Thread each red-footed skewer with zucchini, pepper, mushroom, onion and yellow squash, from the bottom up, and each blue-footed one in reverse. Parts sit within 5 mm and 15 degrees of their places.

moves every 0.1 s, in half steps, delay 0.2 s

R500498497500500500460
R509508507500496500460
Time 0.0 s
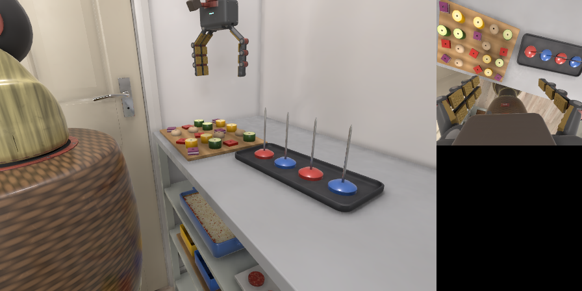C520 R501513424499600499573500432132e438383367

R526524525500492500460
R542546546500482500500
R557562560501474498500
R563572565501468498460
R562576564502466497460
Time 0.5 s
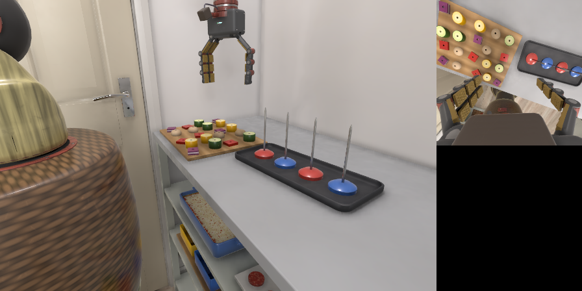C520 R509522433499600499581500441119e448389377

R557582560504466498460
R549588554504466498460
R539586541502472497460
R524576524502480497463
R510550510
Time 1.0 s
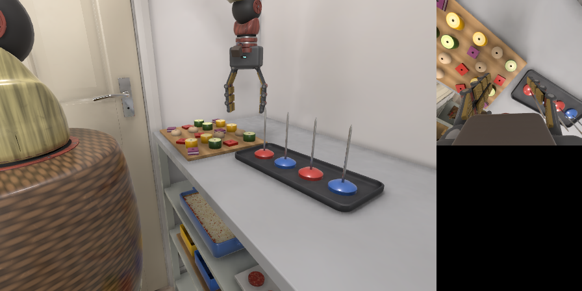C520 R523544448499600499594500466081e466405394

hold
hold
R500494497
hold
hold
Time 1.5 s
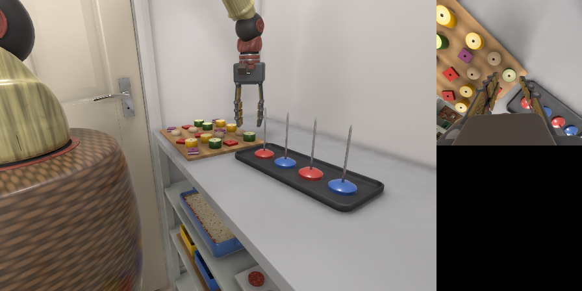C520 R524551449500600500595500469051e468408397

R501498498500498500500
R500494497
hold
hold
hold
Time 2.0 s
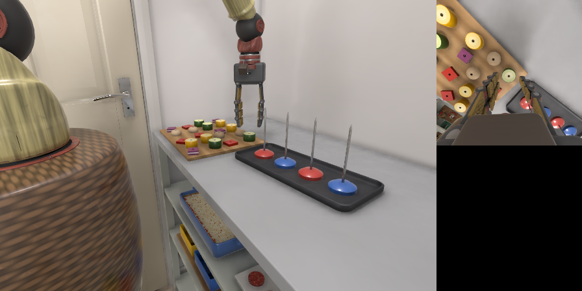C520 R525551449500600500595500470051e469409397

hold
R498514499
R498530499
R498540499
R498534499500500500485
R498532496
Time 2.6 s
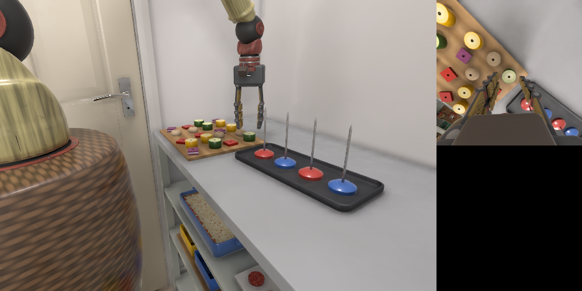C520 R524554449500600500595500470051e469410398

R498526496
R500516497
hold
hold
R500496497500500500493
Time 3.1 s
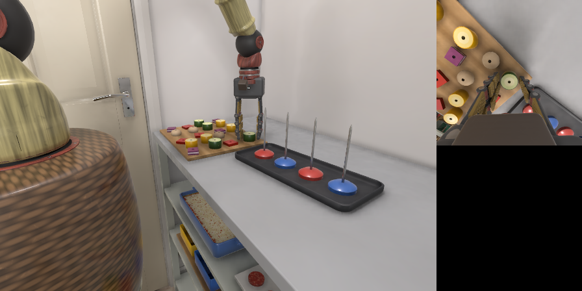C520 R524562449500600500595500470041e472415400

hold
hold
R498496499500500500506
hold
hold
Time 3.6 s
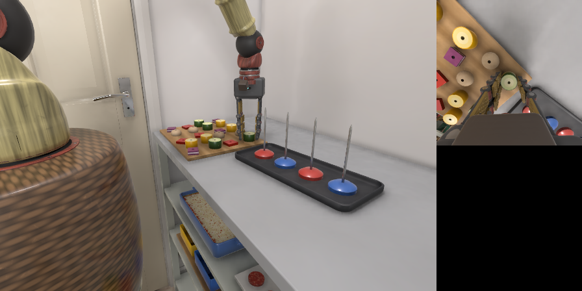C520 R524562449500600500595500470038e472415400

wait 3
R500496497
hold
hold
R500470497
R498440496503502500500
R500410490503510500500
R501402480499520502500
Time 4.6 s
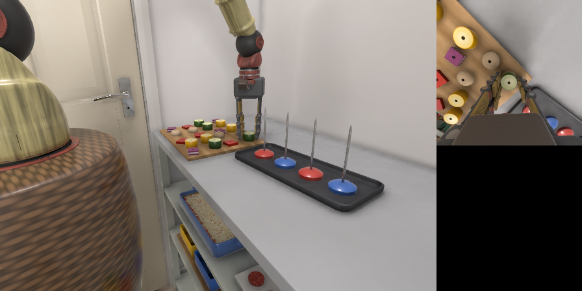C520 R524559449500600500595500470038e470411398

R505400474499530502500
R508404468499536502500
R509408463500540500500
R509412456499540502500
R510426442499540502500
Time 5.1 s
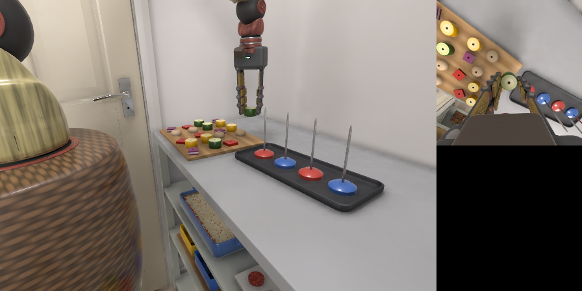C520 R525535444500600501586500450038e462399387

R514444427499540502500
R517472414500540500500
R521492409500536500500
R517508417499528502500
R514510434497516500500
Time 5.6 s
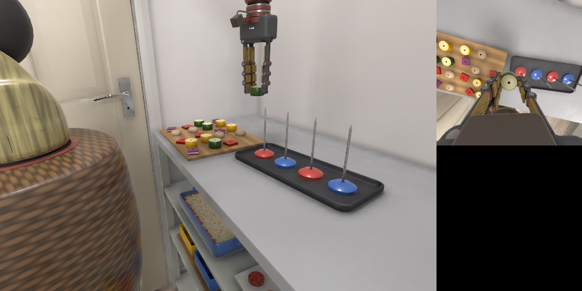C520 R529522427500600501564501423038e458392376

R507506462498506499500
R501500486
hold
hold
hold
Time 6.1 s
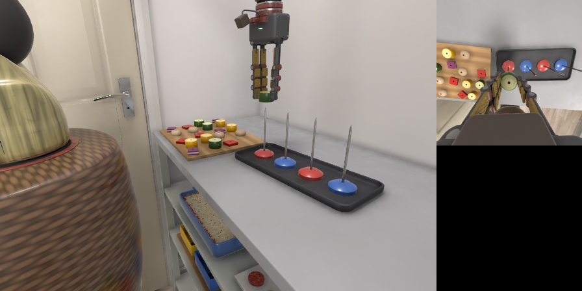C520 R531524416500600501555500417038e458392372

hold
R499508502500502500500
R499522504500504500500
R498528503
R497526500
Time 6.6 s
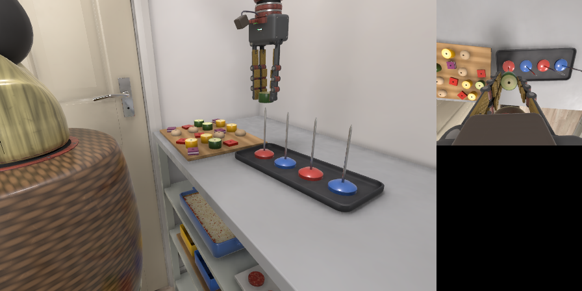C520 R531526417500600500554500416038e460393373

R497528498
R497538498
R498562499
R500586500
R498602499
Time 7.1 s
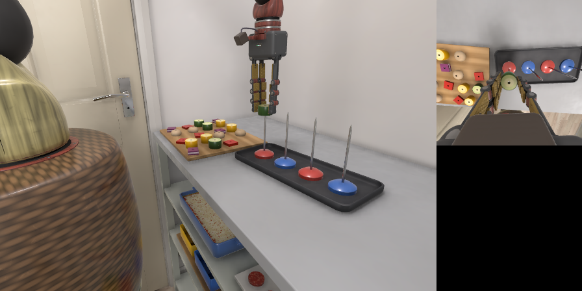C520 R531536417500600500554500416038e464397376

R498598499501500498515
R498580499
R498556499
R497526498
R497506498
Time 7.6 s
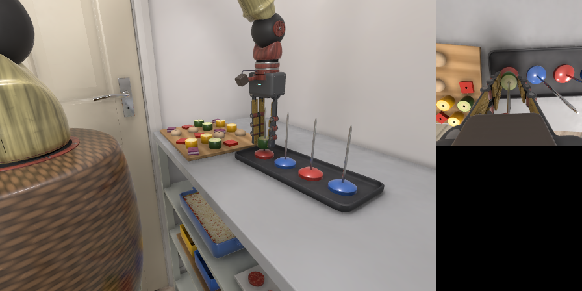C520 R531557417500600500554500416038e473406382

hold
hold
hold
hold
hold
hold
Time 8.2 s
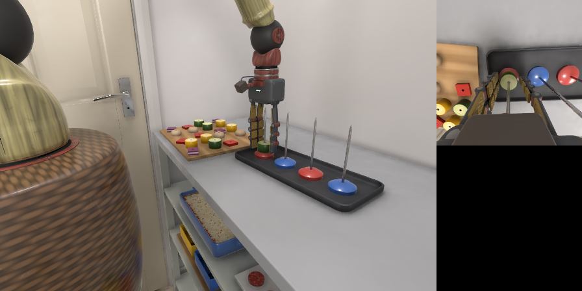C520 R531560417500600500554500416053e475408383

hold
R497498500
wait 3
R498466499
R498434499
R498398499500500500500
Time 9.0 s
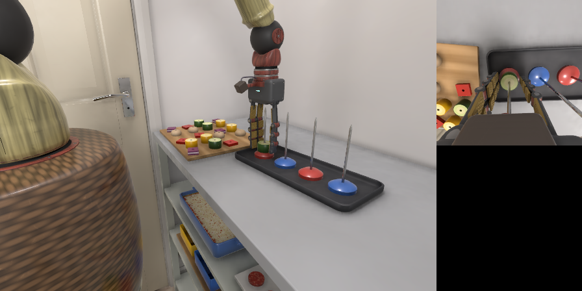C520 R531560417500600500554500416053e474407382

R496384499
R495376503
R487382513499500502493
R466406540
R444436568
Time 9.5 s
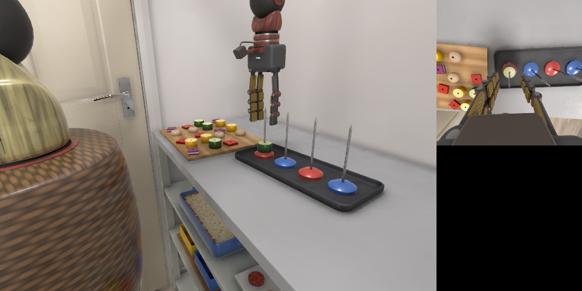C520 R530534418500600501554500416053e461394375

R426474587500498500500
R421500593
R418520591502498501500
R421528590
R422534589502498501500
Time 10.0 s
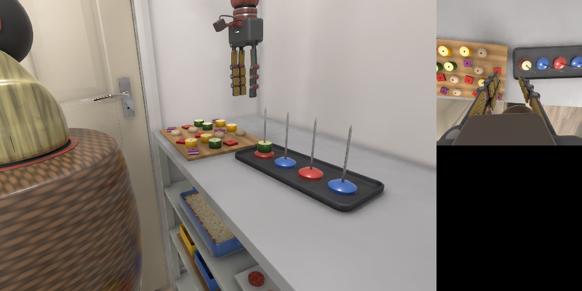C520 R517524434501600500555499416046e453392379

R425536589
R423538587503498502500
R423536587503498502500
R425538586
R426538587502498501500
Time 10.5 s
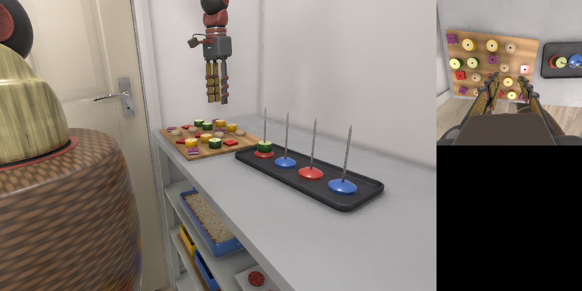C520 R496534459500600499556499417046e448397395

R426540587
R425540589503498500500
R426544584
R430548579503498502500
R445548563
